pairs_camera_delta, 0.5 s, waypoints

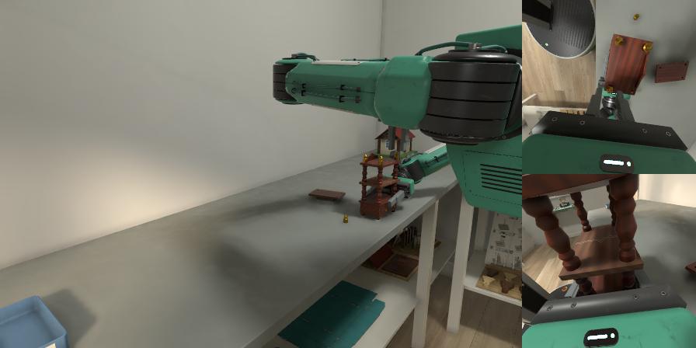R 363 79 1032, -72 42 -56, -66 -16 73, 72. L 410 -83 1005, 2 97 22, -66 -15 74, 26. Base. Camera 371, -3 -97 -23

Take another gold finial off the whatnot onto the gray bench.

R: position x=+1 y=+5 z=+0 rotation rx=+0.0 ry=-0.1 rz=+0.0 grip=-10 | L: position x=+1 y=+28 z=+7 rotation rx=+0.2 ry=+0.0 rz=-0.2 | base forward=+0 left=+0 turn_left=+0.0
